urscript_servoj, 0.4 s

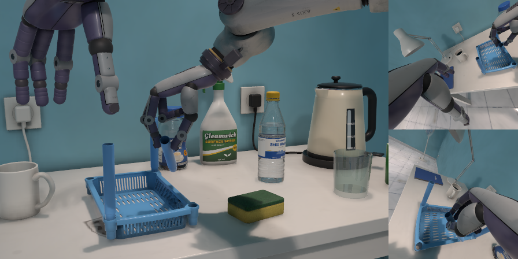R joints -22 68 41 6 39 -27, 713 73 151, 4 17 -99, 73 67 14, 13, tips 17 37 136, 24 67 138, 5 65 137, -11 27 71. L joints -3 15 110 -56 27 48, 553 309 261, 0 0 -100, -99 -12 0, 106, tips 17 12 136, 28 -115 137, 6 -116 138, -18 -116 134. Camera 105 503 310, 76 -62 -18, -63 -77 -1
servoj([-0.3925, 1.1782, 0.7220, 0.0964, 0.6754, -0.4711]) # right
rq_move(224) # right
set_thumb([0.017, 0.037, 0.136]) # right
set_index([0.024, 0.067, 0.138]) # right
set_middle([0.005, 0.065, 0.137]) # right
set_ring([-0.011, 0.027, 0.071]) # right
servoj([-0.0581, 0.2649, 1.9264, -0.9762, 0.4716, 0.8462]) # left
rq_move(0) # left
set_thumb([0.017, 0.012, 0.136]) # left
set_index([0.028, -0.115, 0.137]) # left
set_middle([0.006, -0.116, 0.138]) # left
set_ring([-0.018, -0.116, 0.134]) # left

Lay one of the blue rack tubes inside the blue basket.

servoj([-0.4470, 1.2865, 0.6997, -0.2412, 0.5534, -0.4219]) # right
rq_move(254) # right
set_thumb([0.017, 0.045, 0.134]) # right
set_index([0.023, 0.061, 0.136]) # right
set_middle([0.005, 0.062, 0.136]) # right
set_ring([-0.011, 0.028, 0.071]) # right
servoj([-0.0575, 0.2648, 1.9263, -0.9744, 0.4708, 0.8446]) # left
